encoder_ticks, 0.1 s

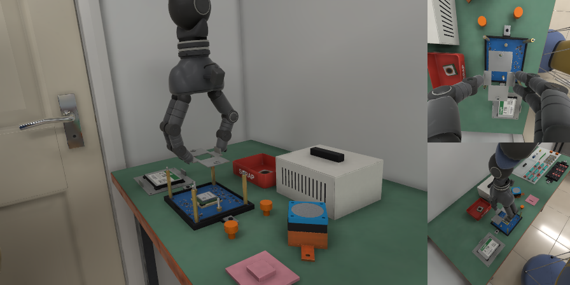R joints 130 11 -108 119 -62 29 12, 558 106 115, 1 1 -100, -99 -11 -1, 62, tips 0 -42 176, 15 42 178, -15 42 178. Torso joints 513. Camera 363 -451 277, 35 90 -25, 92 -38 -8
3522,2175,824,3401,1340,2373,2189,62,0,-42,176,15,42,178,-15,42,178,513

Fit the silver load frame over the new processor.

3499,2190,807,3438,1349,2336,2202,47,0,-27,173,15,30,176,-15,30,176,514
